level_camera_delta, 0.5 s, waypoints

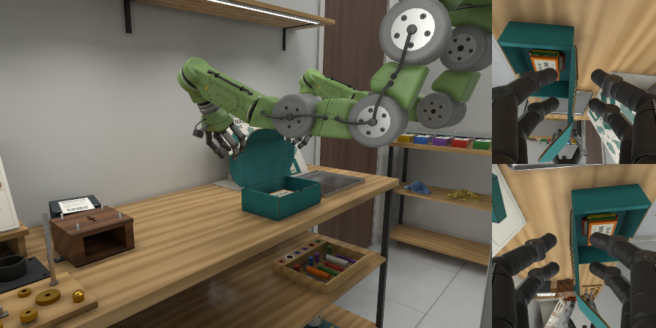R 165 188 1278, -33 87 -37, 70 -4 -71, 34, tips 18 -26 147, 18 25 146, -18 25 146, -18 -26 147. L -47 180 1050, 33 86 38, -77 2 64, 35, tips 18 25 146, 18 -25 147, -18 -25 147, -18 26 146. Base. Camera 377, 0 20 98, 100 1 0

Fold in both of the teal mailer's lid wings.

R494514493501498501490t500507500i500496500m500494500r500506500 L509522508499502499489t500494500i500506500m500507500r500494500 B500500500
